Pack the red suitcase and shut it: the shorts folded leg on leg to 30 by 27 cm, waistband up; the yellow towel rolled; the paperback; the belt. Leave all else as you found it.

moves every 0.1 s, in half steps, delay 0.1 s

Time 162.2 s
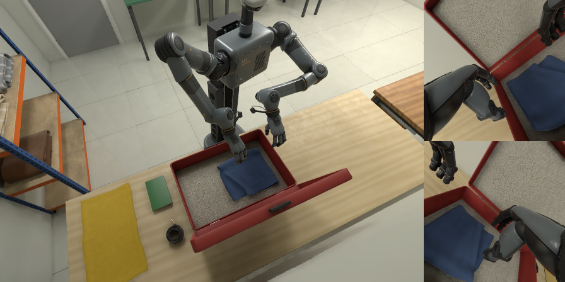C558 R526730374501600499551498414060t517509624i527585625m506585624r484585621e460618427 L570730396501600499460501592060t517491624i527415625m506415625r484415621e633694474

Re516490499 L504500502 B500500538
R504498502 B500500546
B500500553
L501500501 B500500559
R500500500 B500500565
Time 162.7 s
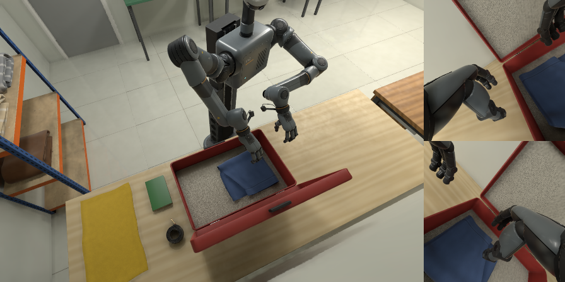C558 R551730375501600499566498425060t517509624i527585625m506585624r484585621e477617416 L591730405501600499444501583060t517491624i527415625m506415625r484415621e638694493

B500500570
B500500575
B500500579
R501500501 B500500582
R501500501500498500500 L500498503 B500500583
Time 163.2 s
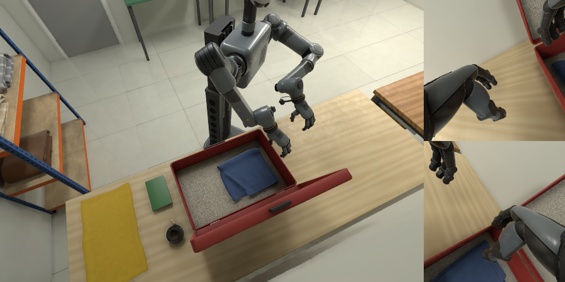C558 R584730385501600499582498443060t517509624i527585625m506585624r484585621e505617405 L615730423501600500425501566060t517491624i527415625m506415625r484415621e638694524

B500500583
B500500583
R499498501 B500500582
B500500579
B500500574
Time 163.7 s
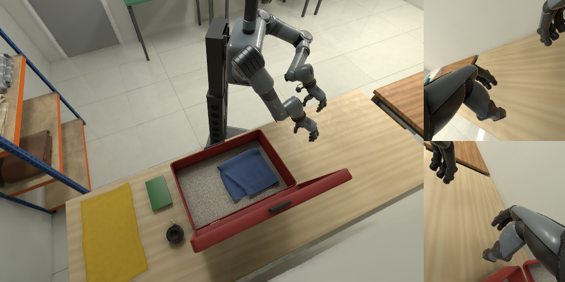C558 R619730407502600500596498472060t517509624i527585625m506585624r484585621e537617402 L637730453501600500409501540060t517491624i527415625m506415625r484415621e628693555

B500500570
L499500499 B500500564
R499500499 B500500557
B500500550
R499500499 B500500542
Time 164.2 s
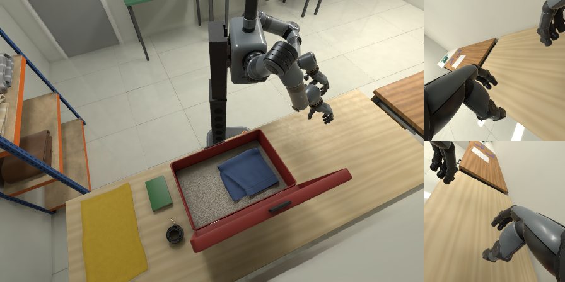C558 R642730433502600500600498497060t517509624i527585625m506585624r484585621e562617406 L647730482501600500401501516060t517491624i527415625m506415625r484415621e615694577

B500500534
R499500499500502500500 L499500499 B500500525
B500500516
R497500497e492510488 L499500496
B498500501
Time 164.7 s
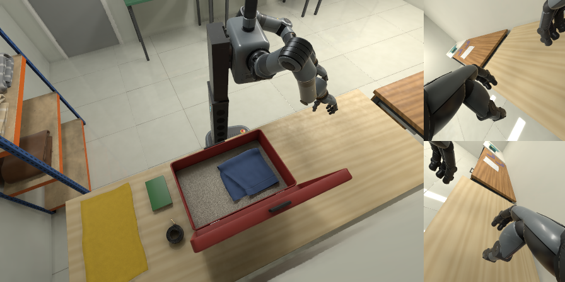C558 R648730442501600500600499505060t517509624i527585625m506585624r484585621e570618409 L649730492501600500400501507060t517491624i527415625m506415625r484415621e609694583

B494500499
B488500499
B483500499
B478500500
B473500500
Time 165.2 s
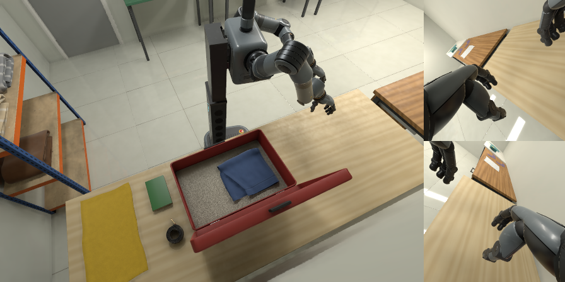C558 R642730441501600500600499505060t517509624i527585625m506585624r484585621e562618407 L644730490501600500400501507060t517491624i527415625m506415625r484415621e602694582

B469500501
B464500501
B460500501
B455500500
B451500500
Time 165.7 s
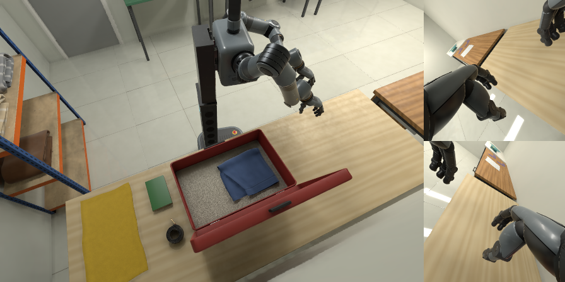C558 R621730438501600500600499505060t517509624i527585625m506585624r484585621e542618404 L623730487501600500400501507060t517491624i527415625m506415625r484415621e582694579

B447500501
L497498500 B444500501
B441500501
B437500501
B434500501
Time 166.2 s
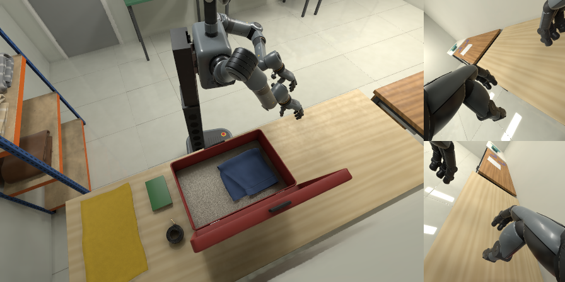C558 R591730433501600500600499505060t517509624i527585625m506585624r484585621e512618399 L592730482501600500400501507060t517491624i527415625m506415625r484415621e552694574

B432500501
B431500501
B429500501
B427500501
B425500501
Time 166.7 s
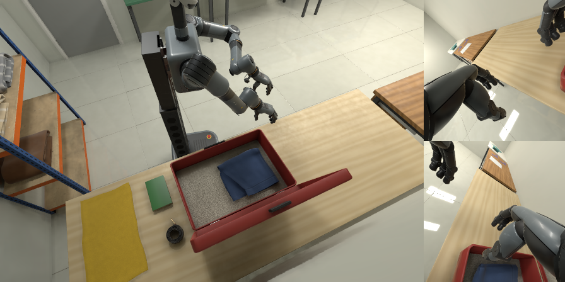C558 R558730428501600500600499505060t517509624i527585625m506585624r484585621e475618393 L559730477501600500400501507060t517491624i527415625m506415625r484415621e514694568

B424500501
B424500501
B424500501
B425500501
B425500501
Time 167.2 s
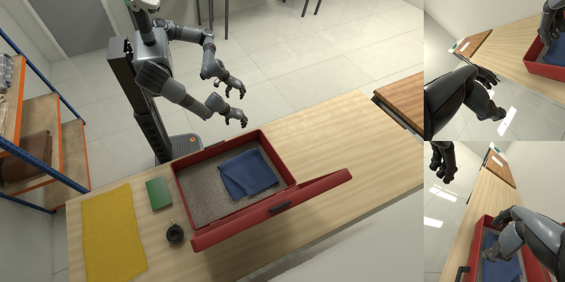C558 R514730421502600500600498506060t517509624i527585625m506585624r484585621e435618386 L515730470501600500400501506060t517491624i527415625m506415625r484415621e474694561

B426500501
B427500500
B428500500
B431500501
B434500501
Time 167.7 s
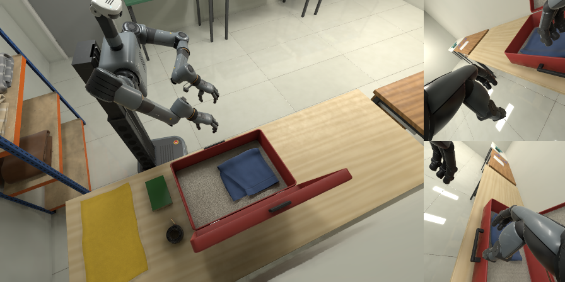C558 R479730415502600500600498506060t517509624i527585625m506585624r484585621e397618379 L480730464501600500400501506060t517491624i527415625m506415625r484415621e435694554

B436500501
B439500501
B441500501
B445500501
B449500500
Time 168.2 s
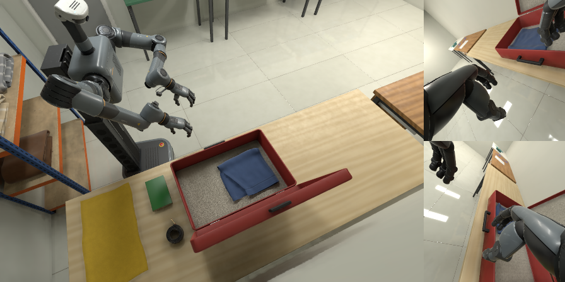C558 R446730409502600500600498506060t517509624i527585625m506585624r484585621e365618373 L447730459501600500400501506060t517491624i527415625m506415625r484415621e403694549

B452500500
B457500500
B461500501
B465500501
B470500500
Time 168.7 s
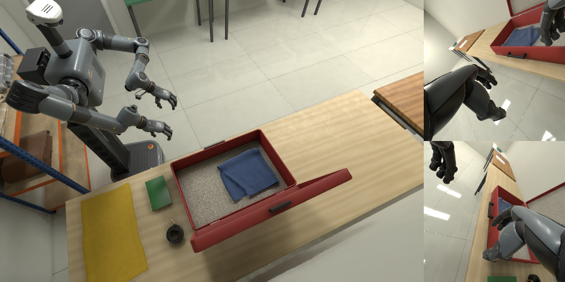C558 R423730405502600500600498506060t517509624i527585625m506585624r484585621e343618370 L423730455501600500400501506060t517491624i527415625m506415625r484415621e380694545

B475500500
B480500500
B485500500
B490500500
B495500500
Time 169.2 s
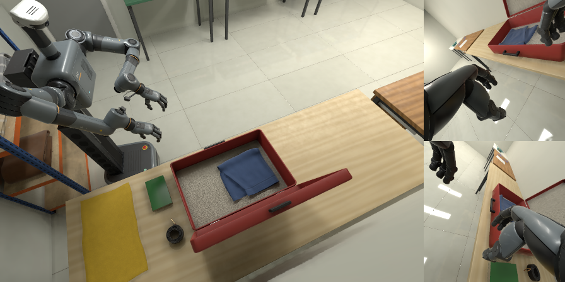C558 R411730403502600500600498506060t517509624i527585625m506585624r484585621e333618368 L412730453501600500400501506060t517491624i527415625m506415625r484415621e371694543

B498500497
B500500489
B500500478
Re505490511 B500500466
B500500456
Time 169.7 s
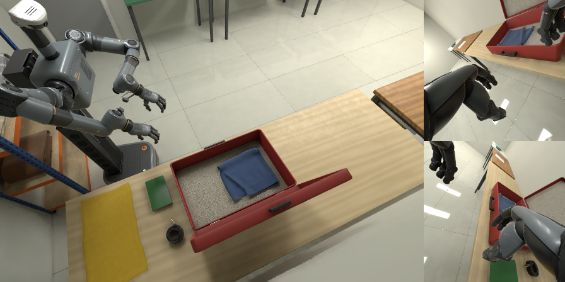C558 R408730399501600500600499502060t517509624i527585625m506585624r484585621e328617367 L411730448501600500400501510060t517491624i527415625m506415625r484415621e374694539

R497500497 L499498496 B500500447
B500500440
R500500497 L499500499500502500500 B500500434
R499498499 B500500428
B500500423
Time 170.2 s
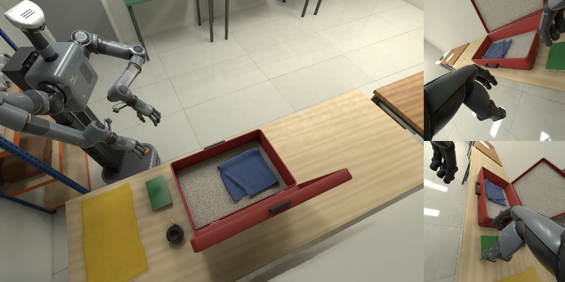C558 R388730372501600500598499478060t517509624i527585625m506585624r484585621e304617362 L402730420501600500406501534060t517491624i527415625m506415625r484415621e388694519

B500500420
R499500499 L499500499 B500500419
B500500420
B500500420
B500500424
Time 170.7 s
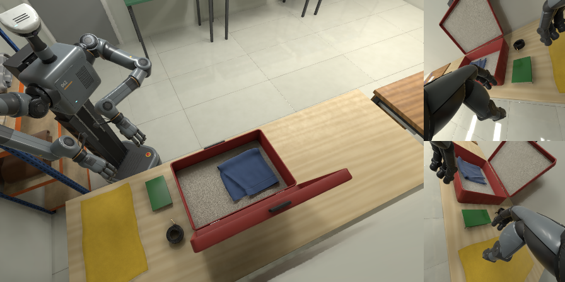C558 R359730350501600499588499453060t517509624i527585625m506585624r484585621e272617363 L385730392501600500418501558060t517491624i527415625m506415625r484415621e399694488

B500500429
B500500435
B500500443
R501500501 B500500451
R503500503 L503498503 B500500460
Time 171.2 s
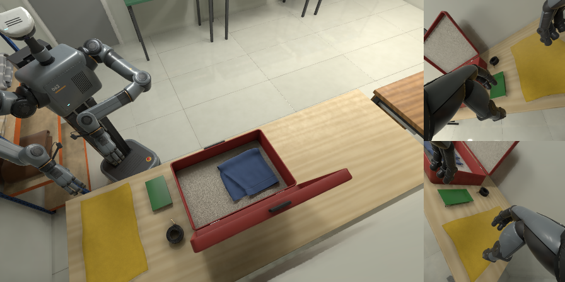C558 R326730337501600499573498432060t517509624i527585625m506585624r484585621e248617370 L362730370501600499436501577060t517491624i527415625m506415625r484415621e400694463

B500500471
B500500482
B500500492
R504498502e489508497 L503500503499498501500
B500500499
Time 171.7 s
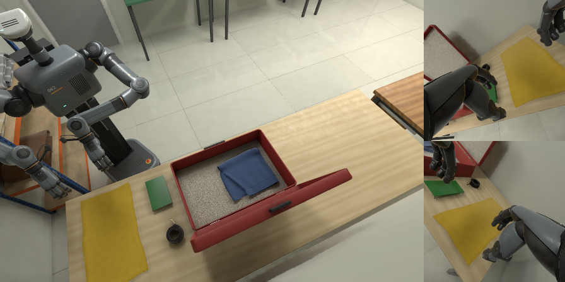C558 R318730335501600499569498427060t517509624i527585625m506585624r484585621e241618373 L356730366501600499441501581060t517491624i527415625m506415625r484415621e400694456

L500500500500500500500 B500500497
B500500495
B500500493
L500500500 B500500491
B500500490
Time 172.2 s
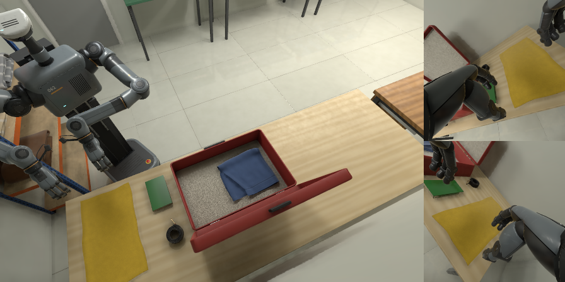C558 R316730335501600499567498426060t517509624i527585625m506585624r484585621e239618374 L355730365501600499442501581060t517491624i527415625m506415625r484415621e400694454

B500500489
B500500488
B500500486
B500500486
B500500485
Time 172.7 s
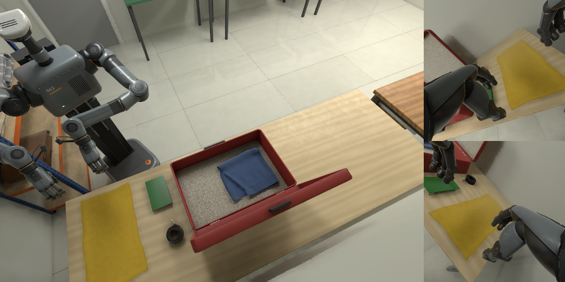C558 R309730334501600499564498423060t517509624i527585625m506585624r484585621e235618376 L350730362500600499446501584060t517491624i527415625m506415625r484415621e399694449

R500500500 B500500484
B500500483
B500500483
B500500483
B500500482
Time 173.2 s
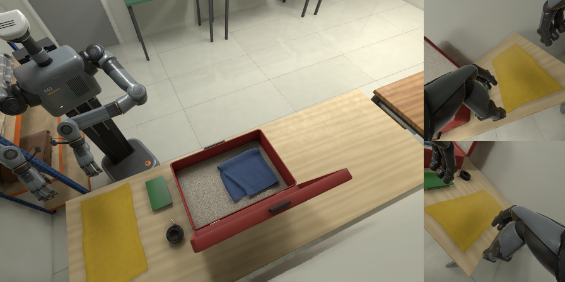C558 R302730333501600499559498419060t517509624i527585625m506585624r484585621e229618380 L344730359500600499451501587060t517491624i527415625m506415625r484415621e398694443

B500500482
B500500482
B500500482
B500500483
B500500483
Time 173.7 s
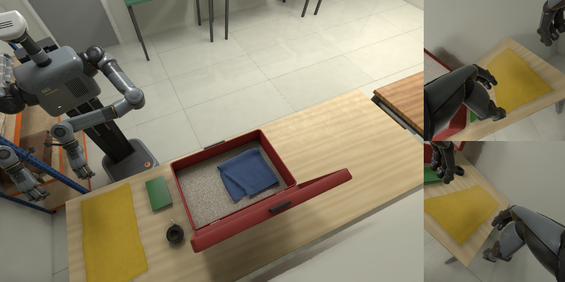C558 R293730333501600499554498416060t517509624i527585625m506585624r484585621e223618385 L336730356500600499457501590060t517491624i527415625m506415625r484415621e396694436

B500500484
B500500484
B500500485
B500500486
B500500487
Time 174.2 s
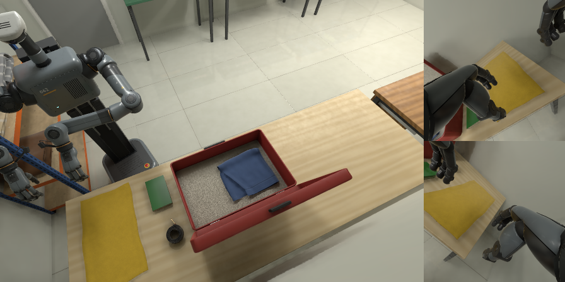C558 R284730333501600499548498412060t517509624i527585625m506585624r484585621e219618389 L329730353500600499463501593060t517491624i527415625m506415625r484415621e394694430

B500500488
B500500489
B500500490
B500500492
B500500493
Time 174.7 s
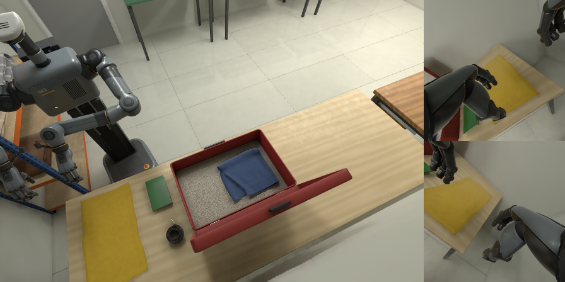C558 R279730334501600499545498411060t517509624i527585625m506585624r484585621e216618392 L324730352500600499467501594060t517491624i527415625m506415625r484415621e392694426

B500500495
B500500496
hold
hold
hold
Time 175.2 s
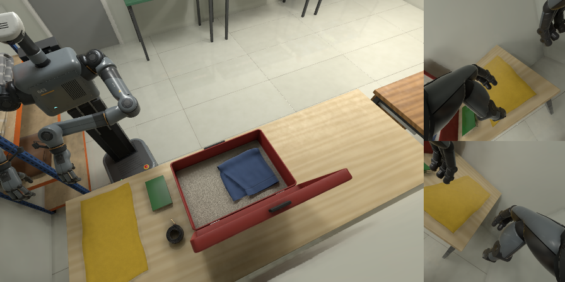C558 R277730334501600499544498410060t517509624i527585625m506585624r484585621e215618393 L323730352500600499468501595060t517491624i527415625m506415625r484415621e392694425

hold
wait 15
B507500500
B521500500
B537500500
B547500501
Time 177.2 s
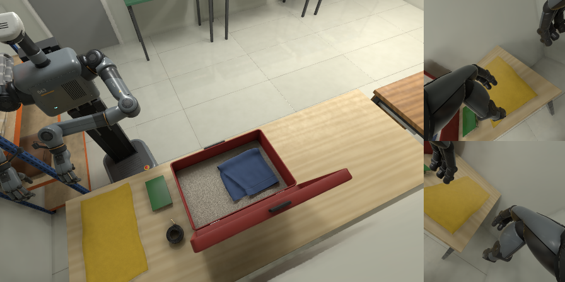C558 R279729330501600498544498410060t517508624i527585625m506585624r484585621e219618386 L325729348501600498468502595060t517491624i527415625m506415625r484415621e396694418

B552500501
B548500501
B538500500
B521500500
hold
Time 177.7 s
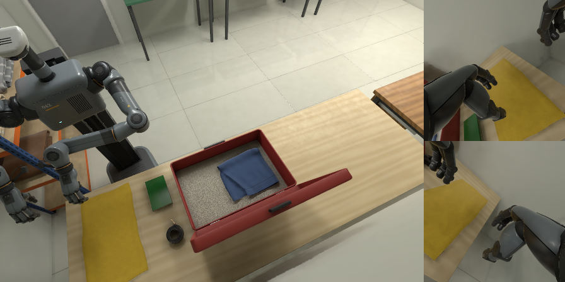C558 R294731308500600499544499410060t517509624i527585625m506585624r484585621e231618367 L340731326500600500467500595060t517491624i527415625m506415625r484415621e408694400

hold
hold
hold
hold
hold
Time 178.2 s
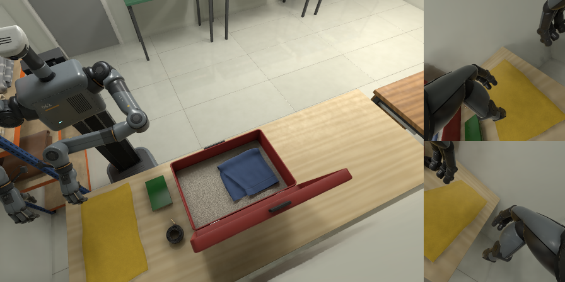C558 R294730308501600499544499410060t517508624i527585625m506585624r484585621e231618367 L340730327500600499467501595060t517491624i527415625m506415625r484415621e408694400

hold
hold
hold
hold
L501502499
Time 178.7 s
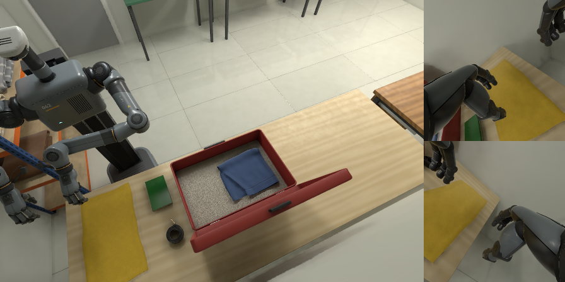C558 R293730309501600499544498410060t517508624i527585625m506585624r484585621e231618367 L339730327500600499467501595060t517491624i527415625m506415625r484415621e408694400

Re496500493 Le500496500
Re493500487 Le500492503
Re489500483 Le500488503
R500502500e485502478 L500502500e498484504
Re484502474 Le498480504
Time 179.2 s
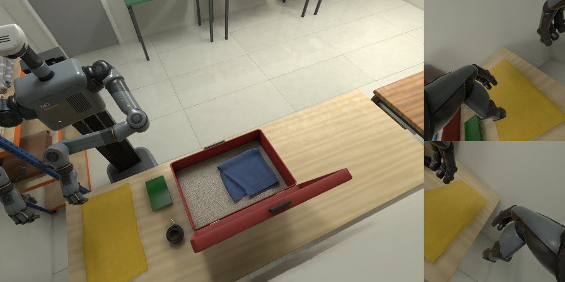C558 R294730309501600499544498410060t517508624i527585625m506585624r484585621e229618364 L339730327500600499468501595060t517491624i527415625m506415625r484415621e408691400

Re480504473 Le498478507
R501500501e477506472 Le498476507
Re474510475 Le498474507
Re472516479 Le497474506
R500498500e469520485 Le497476506
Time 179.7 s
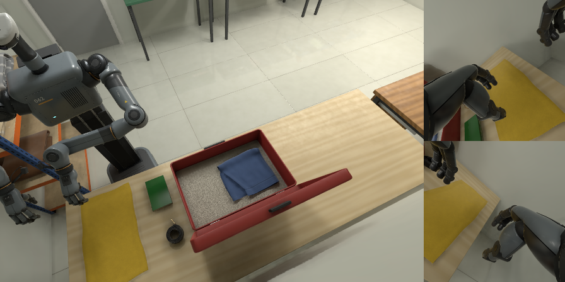C558 R294730309501600499544499410060t517508624i527585625m506585624r484585621e223620357 L340730327500600499467501595060t517491624i527415625m506415625r484415621e407684402

Re466526491 Le496476507
Re460538496 Le496474507
R500498500e460544505 Le496474504
Re467540509 Le496478504
Re479528507 Le496484504
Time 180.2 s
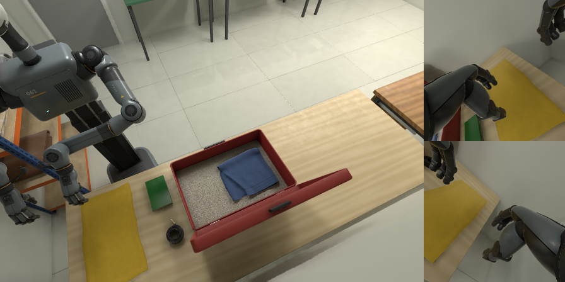C558 R293730309501600499543499410060t517508624i527585625m506585624r484585621e213630357 L339730327500600499467501595060t517491624i527415625m506415625r484415621e406678403

R503498500e487518504 L501498501e497488503
Re493510504 Le499492501
hold
hold
hold
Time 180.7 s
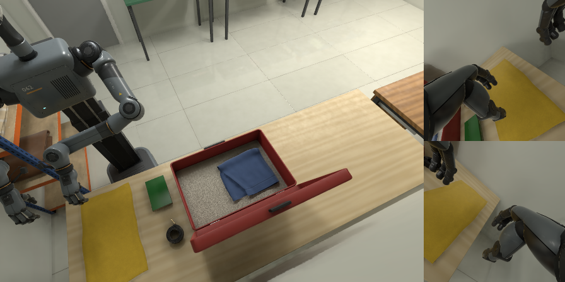C558 R294730309501600499543499410060t517508624i527585625m506585624r484585621e212633358 L340730327500600499467501595060t517491624i527415625m506415625r484415621e406676404

R511512503499500499500t500499500i500501500m500501500r500501500 L511514506499498499500t500502500i500499500m500499500r500499500
R524530508496502498500t500497500i500503500m500503500r500503500 L522532515496496498500t500504500i500497500m500497500r500497500
R538550517494502497500t500496500i500504500m500504500r500504500 L535552525496494498500i500496500m500496500r500496500
R546564522494502497500m500503500 L544564529494494497500
R550570530494504497500t500496500i500504500m500504500r500504500 L550574532494494497500t500504500i500496500m500496500r500496500e523520542
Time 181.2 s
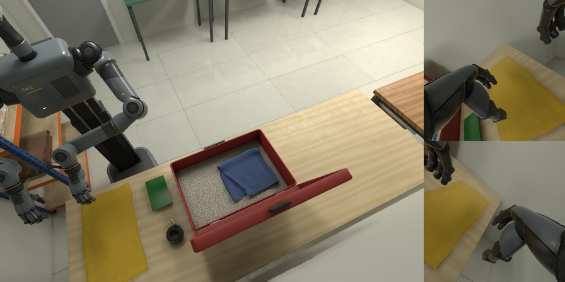C558 R302743312502600495542495409067t517505624i527589625m506589624r484589621e210656360 L348742332502600495463505593067t517495624i527411625m506411625r484411621e409680410

R549570531492504497500 L549574534493492498500e520518542
R547570535489502494500t500494500i500505500m500505500r500505500 L546572537489494497500t500506500i501495500m500495500r500495500e517522544
R543570539486502494500t500497500i500503500m500503500r500503500 L543572539486496494500t500504500i500497500m500497500r500497500e514524547
R536570546483502491500t500493500i501506500m500506500r499506500 L537570548483498491500t500506500i501494500m500494500r499494500e511526550
R530566549482502490500t500497500i500503500m500503500r500503500 L533568552482500492500t500503500i500497500m500496500r500496500e509526550
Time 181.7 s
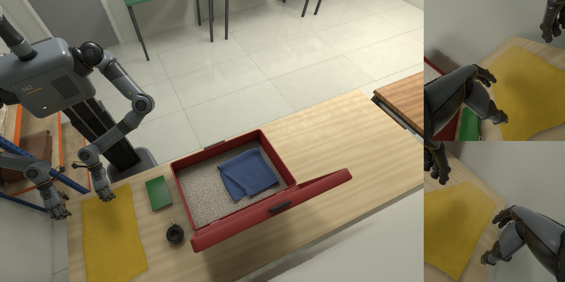C558 R313760322506599485540484410079t516499624i528595625m506595624r483595621e218684370 L359760341507599485460517590080t516502624i528405625m506405625r483405621e414686422

R523554544485500493500t500495500i500505500m500505500r500505500 L523556547483502494500t500505500i500495500m500495500r500495500e506522541
R516538534489500494500 L517540536489500494500
R508522517493500496500m500503500 L508522517
R501508504 Lm500499500r500499500
L500500500
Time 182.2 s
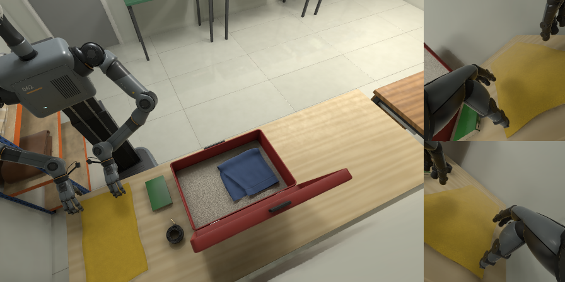C558 R318769329511596476539474412089t516494624i528600625m506600624r483600622e222693377 L362769348511597476461526589090t516507624i528400625m506401625r483401621e414690429

hold
R499500501t501499500i500501500m500501500r500501500 L500500503t501501500i500499500m500499500r500499500
R497502508496500498500 L497504508494500497500
R493506515489500497500t500497499i500502500m500503500r500503499 L493506515487500495500t500502500i500498500m500497500r500497500
R488510525482500492500i500502500e495504521 L487510527482500492500
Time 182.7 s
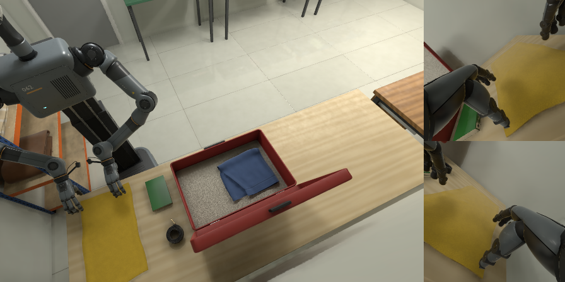C558 R317769330512595472539470413092t517493624i529601625m506601624r483601621e221693379 L362769350512595472462530587092t517508623i529399625m506399625r483399621e413691430

R486514532479500490500t500497499i500502500m500503500r500503500e496504525 L484514535478500491500t500503499i500497499m500496500r500497500
R485516536476500489500i500502499m500502500r500502500e498506527 L482518539476500489500
R485516536476500489500i500501500e502508523 L483518541476500489500t500503499i500497499m500497500r500497500
R485518536476500489500t500498499i500502499m500502500r500502500 L483518538476500489500
R486518535476500489500t500499500i500502499m500501500r500501500 L484518535476500489500t500501500i500497499m500499500r500499500
